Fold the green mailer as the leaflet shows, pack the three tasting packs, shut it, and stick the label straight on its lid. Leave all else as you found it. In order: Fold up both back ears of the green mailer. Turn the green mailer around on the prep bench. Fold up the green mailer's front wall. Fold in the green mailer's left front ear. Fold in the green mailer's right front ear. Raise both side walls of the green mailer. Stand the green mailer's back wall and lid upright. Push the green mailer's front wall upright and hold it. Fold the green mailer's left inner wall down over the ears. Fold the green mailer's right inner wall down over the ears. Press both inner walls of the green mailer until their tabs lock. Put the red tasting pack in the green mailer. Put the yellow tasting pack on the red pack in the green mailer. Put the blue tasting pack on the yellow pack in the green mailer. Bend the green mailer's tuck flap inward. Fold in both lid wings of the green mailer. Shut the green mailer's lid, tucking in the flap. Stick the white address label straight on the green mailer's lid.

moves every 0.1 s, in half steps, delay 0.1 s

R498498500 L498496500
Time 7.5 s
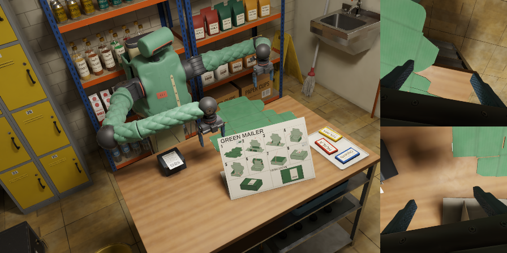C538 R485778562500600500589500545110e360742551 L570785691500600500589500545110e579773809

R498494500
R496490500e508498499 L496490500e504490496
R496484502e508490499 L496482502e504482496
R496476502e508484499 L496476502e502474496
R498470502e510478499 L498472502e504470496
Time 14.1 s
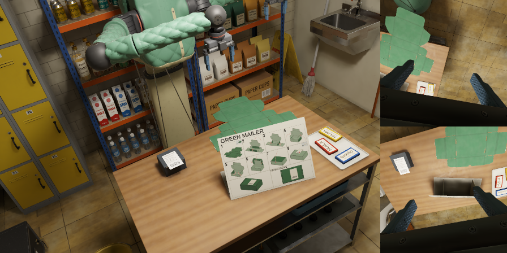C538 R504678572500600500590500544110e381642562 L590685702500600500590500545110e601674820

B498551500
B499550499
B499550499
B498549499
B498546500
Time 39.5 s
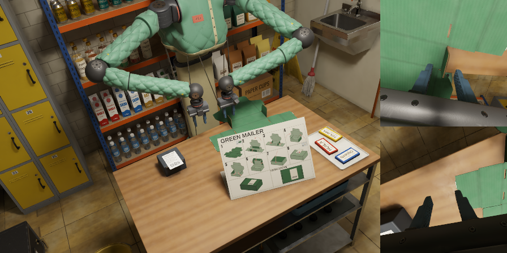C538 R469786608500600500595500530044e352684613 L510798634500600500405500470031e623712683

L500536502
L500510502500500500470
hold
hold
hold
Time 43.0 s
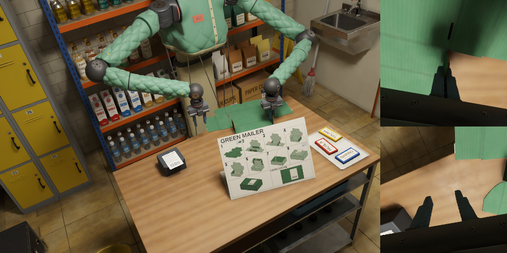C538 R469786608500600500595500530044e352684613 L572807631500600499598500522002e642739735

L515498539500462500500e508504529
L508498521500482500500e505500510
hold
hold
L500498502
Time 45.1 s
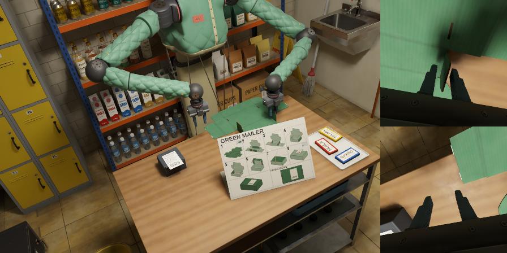C538 R469786608500600500595500530044e352684613 L574806638500600500590500543026e644741743

R512502519498486500500 L472416500506500503527
R532510549496464502500 L438448499517498509500
R548516570494448502500e565518462 L410484500525500512540
R553518576492444503500 L403508498529500514535
R553518578492442503503 L406528502529500514540
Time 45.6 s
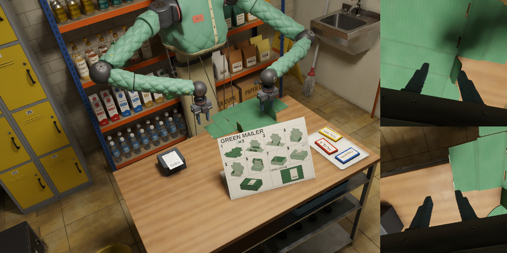C538 R473788615499600498589501546044e359686609 L565794638496600508590500544056e641741734

R551518580494442502500 L412552507529500514528e435544445
R553518582494440502500 L435552510521500512500e448534460
R553518582494440502500 L468528507511500507500
R553518580494442502500e602520467
R553516578494444502500
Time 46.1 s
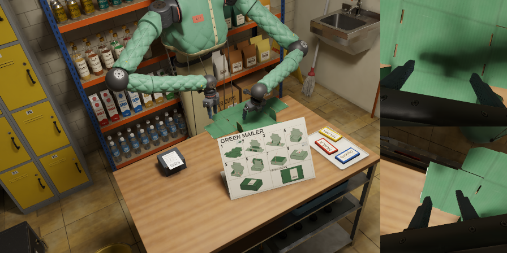C538 R487794635500600492552507585047e380693600 L544804638485594531590500544108e628749723

R553518576494444502500
R551518576494444502500
R551518578494442502503e615518482
R551518580494440502500
R553518578494442502500 L500498502
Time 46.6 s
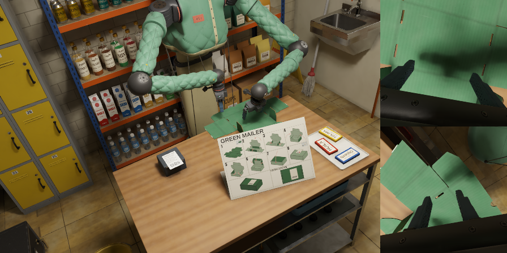C538 R502799656503599487497513599047e408699594 L544804638485594531590500544108e628750723

R553518580494442502500
R539514563494454501500e597508502
R519506531
R503500508500494500500
hold
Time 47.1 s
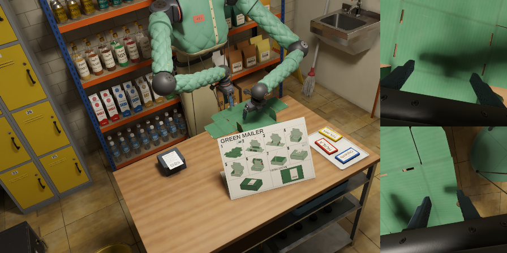C538 R514804672508598484457518588050e433703594 L545804638485594531590500544108e628749723

hold
hold
hold
L500498500
hold
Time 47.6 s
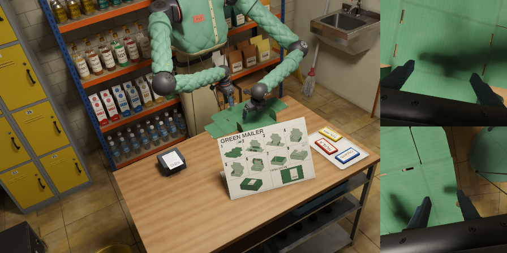C538 R513804672508599485456517588050e433703594 L544804638485594531590500544108e628749723

L498496500
hold
hold
R496528504500502500500 L496530504
R497556506 L494558504500502500500
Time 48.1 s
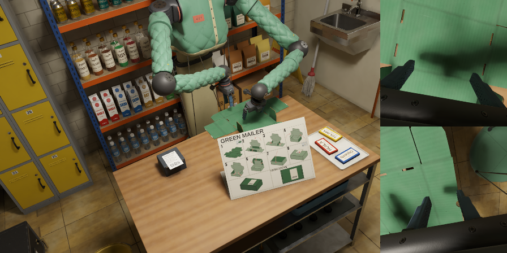C538 R513804672508599485456517588050e433703594 L544804638485594531590500544108e628749723

R497558506500502500500 L494556504
R498536502 L498530502
R498520502e504504502 L500520504
R500506500e504494498 L498514504
R503498494 L499520506
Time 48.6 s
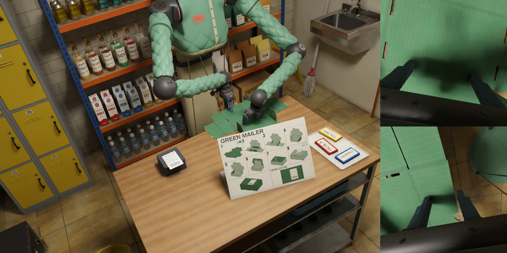C538 R513815673508599485458517589050e433710596 L544814638485594531590500543108e625753724

R505498488 L499524506
R505496490 L499526506
R503494492
R503492494
R503488494
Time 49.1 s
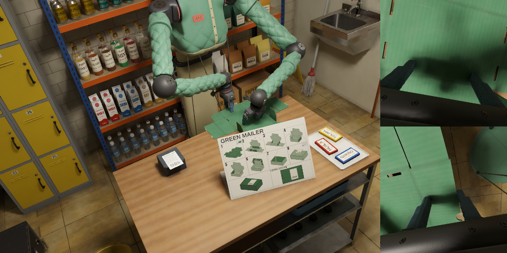C538 R513815672507599485457516589051e433709596 L544814638486594531590500543108e625753723

R503484492
R503482492
R505478492
R507474489
R509466483
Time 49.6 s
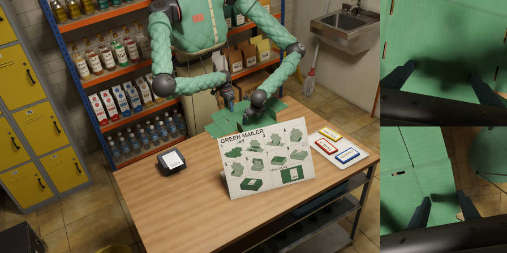C538 R513812672507599486457516589051e433707595 L544814638485594531590500543108e625753723

R512462477496500498500
R515458469490502495500 L497526508
R521456462481502492500e507466489
R524458454477502488500e509466491
R528466447475500488495
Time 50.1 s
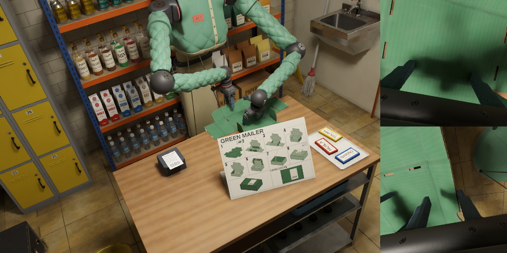C538 R515803668508598483458519589051e432700593 L544814638485594530590500543108e625753723

R526478446477500488500
R526490446477500488486
R522504452477500488500
R519518460477500490500e512512503
R515528467479502490500e514518505
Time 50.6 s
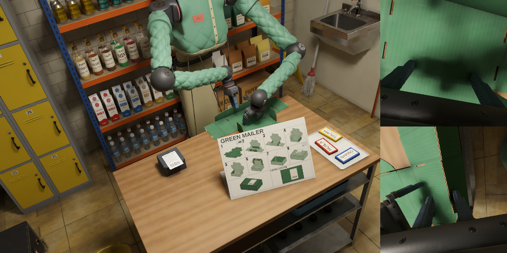C538 R522798653519591463461542582037e433697592 L544814638485594531590500543108e625753723

R512532473481502492500
R505522486488500495500
hold
hold
R500506498
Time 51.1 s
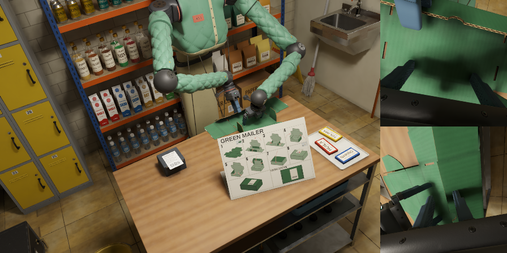C538 R525803648523584452464554576036e436700593 L544814638485594530590500543108e625753723

R500506498
hold
hold
hold
hold
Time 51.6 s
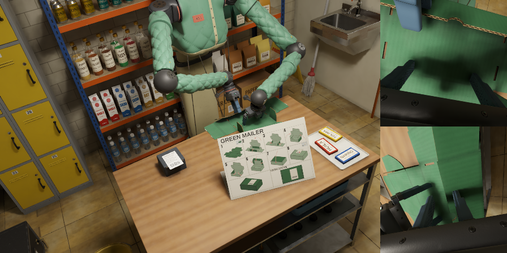C538 R525803648523584451464554576036e436700593 L544814638485594530590500543108e625753723

hold
R503478536505510492494
R512454571511518483488
R530452592512522479500e530548518
R550466588510522479490e550556524
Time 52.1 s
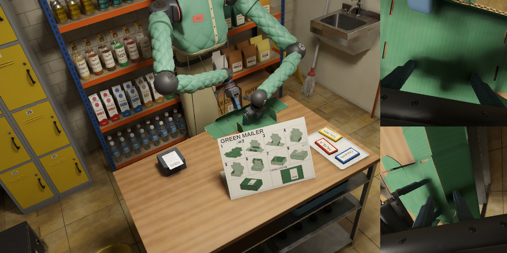C538 R526799655525585453472553580028e436704594 L544814638485594531590500543108e625753724

R564478587512524479500e561566531
R570484586512524479494e563572539
R571488584512522479500e566572545
R569492580512522479496e562568547
R565512575512522479500
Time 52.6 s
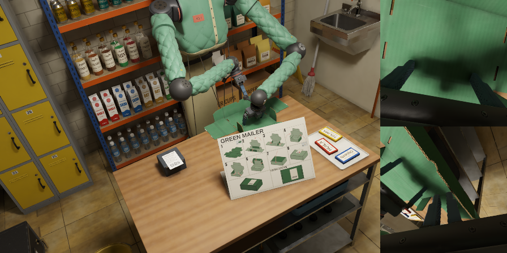C538 R543793677532584456500546589012e453722603 L544814638485594530590500543108e625753723

R560538567512524477494
R546568544512524477500e504580552
R534582525512522479500e486570543
R536550493514524481500e478544526
R541506466515528483500e477524510
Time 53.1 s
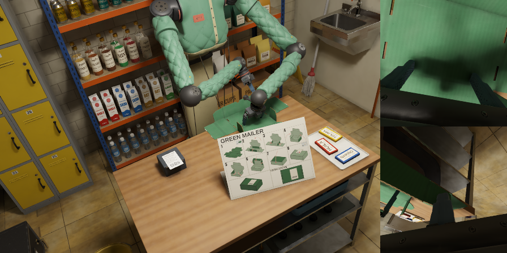C538 R557805692538582458527534590000e460743617 L544814638485594530590500543108e625753723

R533478441515530483500e465504493
R514478433515528485500e449500486
R492480434515528485500e437498485
R475484440515528487500e427500486
R458490453519524490500e419502489
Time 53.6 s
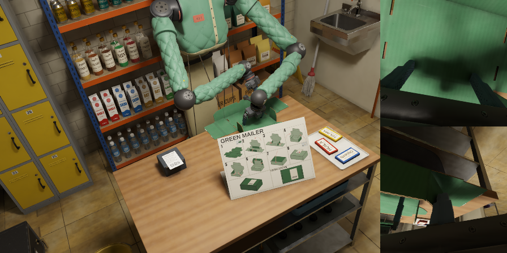C538 R564804678539583459554516583000e450746617 L544814638485594530590500543108e625753723

R447494462526522496500e411500489
R440498479526518498500e417500493
R441500493520514500500
R446506507512508501500
R459508513
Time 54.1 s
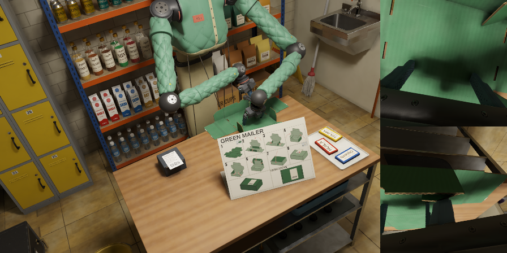C538 R551802670536588469569498573000e429747616 L544814638485594530590500543108e625753723

R475506512
hold
hold
hold
hold
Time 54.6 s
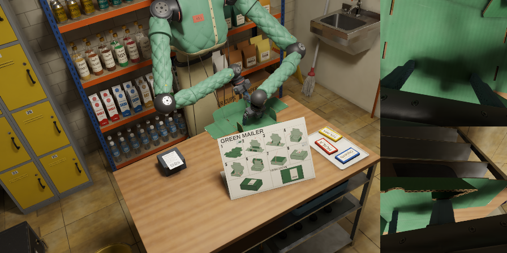C538 R545803672535589470570496572000e424748617 L544814638485594530590500543108e625753723

hold
R498500498
hold
hold
hold
R495464482500502504500e500476482
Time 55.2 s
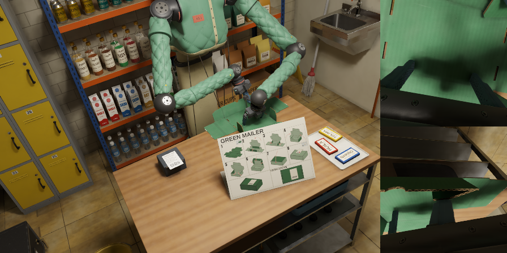C538 R545804672535589470570496572000e424748617 L544814638485594530590500543108e625753723

R485434465503504508500e493456468
R455442466503504508500e463454469
R420468479505502510500e430466482
R400488486505502510500e413472489
R395492489503504510500e407470494
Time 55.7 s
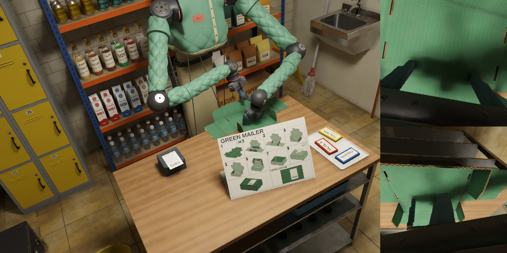C538 R534793665528592472571499570000e417740611 L544814638485594530590500543108e625753723

R397496491503504510500e407470498
R399496490503502510500e406466502
R399498490503502510500e404464504
R401500490503504510500e406462506
R409522490503504510500e413470513
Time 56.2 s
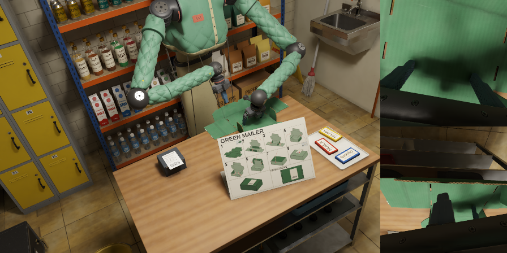C538 R507792663520594474573503568000e392732612 L544814638485594530590500543108e625753724

R423546490503504510500e429484518
R445572493505504510500e456500520
R469578491505504510500e479510516
R489544463502510504500e486496505
R502500500500500500510 L502500500500500500500
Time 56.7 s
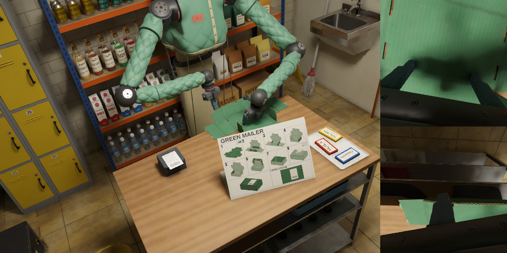C538 R491803662513596477575506566000e376729616 L544814638485594530590500544108e625753724

R504498502500500500505
hold
hold
R501498506
hold
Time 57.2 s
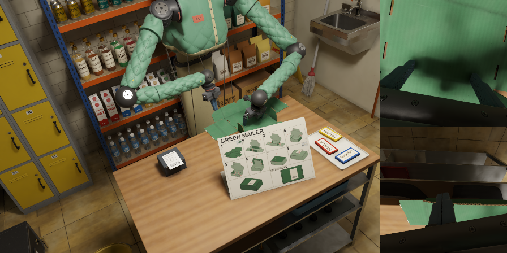C538 R492803661513597477575506566000e376729616 L544814637485594530590500544108e625753724

R501494506 L499504506
R499488506 L499510506
R493486511 L499514506
R487492515 L499520508
R487496515 L499522508
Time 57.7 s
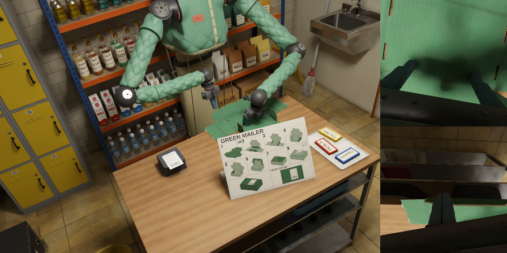C538 R491801663513596477575506566000e375729617 L544814637486594530590500544108e625753724

hold
hold
hold
hold
hold
hold
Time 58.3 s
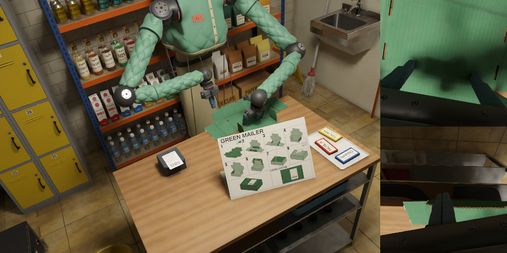C538 R489801664513596477575506566000e374729617 L544814637486594530590500544108e625753724

hold
R502498502
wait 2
R500502500
R495522490500498502500
R494542474500496504500e494492499
R506532451500504500500e495484492
R518508432500512498500e499478488
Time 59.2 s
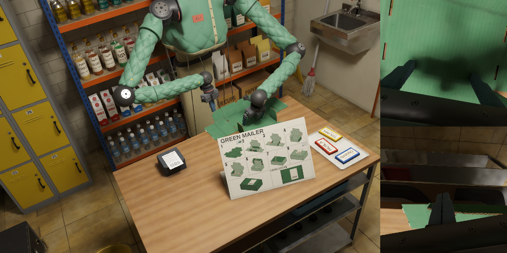C538 R489807661512597477574507567000e373729618 L544814637486594530590500544108e625753724

R529484437502516496500e507480485
R538470455502518496500
R552468478502516496500
R566470492502516496500
R567478510502516496500
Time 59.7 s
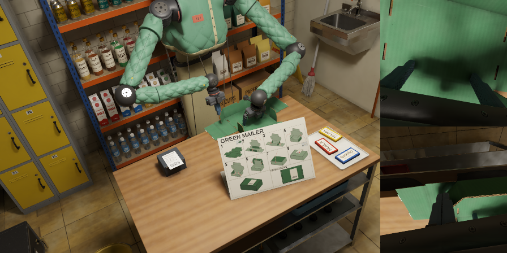C538 R498802648512597477583503556000e377726614 L544814637485594530590500544108e625753724

R562488525502514496500e568530492
R554500540500512496500
R543508553500508498500
R527520558
R512524547500502500500
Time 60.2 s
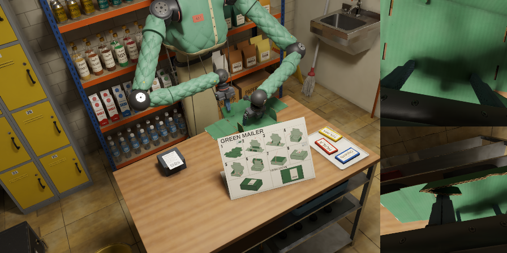C538 R512802657512597477588500547000e393736614 L544814637485594530590500544108e625753724

R502516528
R499506512
hold
hold
R500498502
R505484486502500500507e501482488
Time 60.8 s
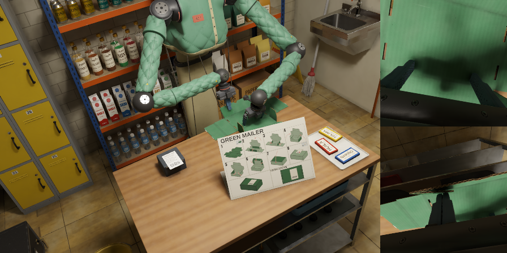C538 R513805661512597477589500546000e397741616 L544814637485594530590500544108e625753724

R512460457504500502500e500460474
R508444433508500503510e489446469 L510506521498500500490
R494446428510500503500e470442472 L530478542492500499500
R470458428512500503510 L551458560486498497481
R446474436512500503500 L567450563482498498500
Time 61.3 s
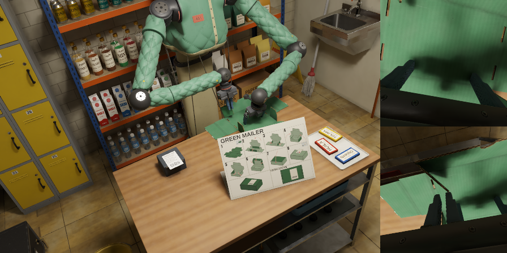C538 R514796649510598482589499546010e393731611 L546813641486595528590500544100e628752728

R429488440512500501510 L576464564484498497490
R425496442512498501500e411446512 L581480559486498497500
R425512438514498501510e419450515 L587490557486498497491
R435532439514500501500e433464518 L587494557484498497500
R439550443514500501510e449476518 L583498561484498497490
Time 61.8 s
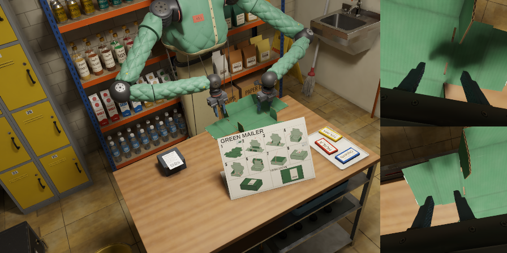C538 R497794632509599494588495547040e370717613 L567805656489599513589504545069e645742752

R441558449514500503500e459488517 L582500567486500495500
R457548465510500501500e477498514 L574502572486500495491
R479524486 L572502572486498497500
L557502559488498497500
L529500532
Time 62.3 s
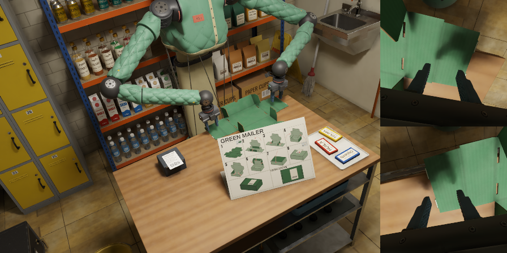C538 R485805621508600504588491546050e360713617 L586805671492600500589507545050e656728781

R500498500
hold
hold
hold
hold
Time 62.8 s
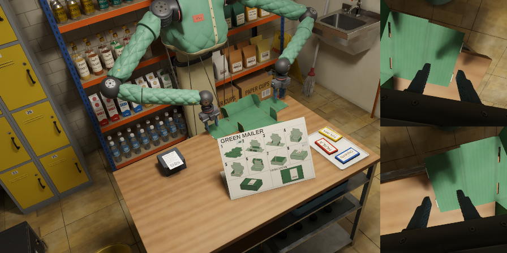C538 R485805621508600504588491546050e360713617 L591806677492600496589509545050e658725786

L498498504
R498498502
hold
hold
R498524504 L500522502
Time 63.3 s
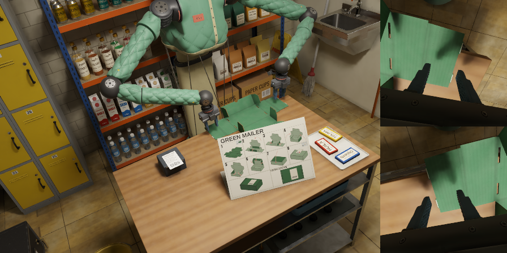C538 R484805621508600504588491546050e360713617 L591806677492600496589509545050e658725786

R501546506 L500546504
R501550506 L500550504
R498534504500500500500 L500532502e495512490
R498518504 L500516502
R502506504 L496506500
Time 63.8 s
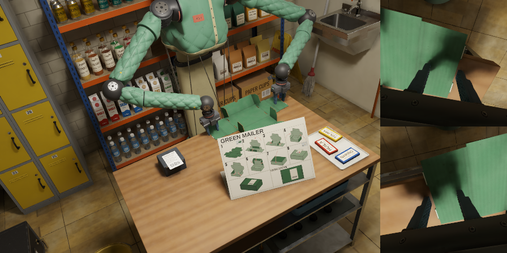C538 R485815622508600504589491546050e361717618 L591815677492600496589509545050e656728786

R509504507 L490504497
R513502509 L486504495500498502500
R511502509 L488502495
R506498505502500498500 L490500497
R506494505 L490494497
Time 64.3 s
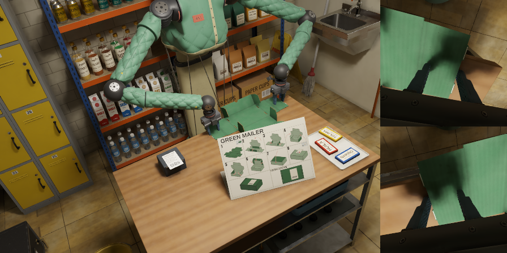C538 R486815622506600503589493546051e363718618 L591815677494600497588507546052e656729784

R506488505 L490488497
R507480507 L488480497
R509472509 L486474497
R513468511e509490489 L482468496
R517464513 L477466494
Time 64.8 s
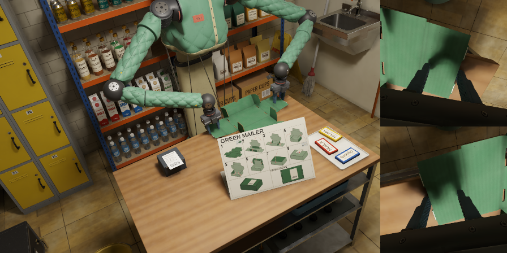C538 R486812622506600503589493546052e363718617 L590812676494600497588507546052e656728784

R523464514 L473464490
R528464518 L469464487
R534468519 L462468483
R536474521 L460474481
R532484519 L467486485
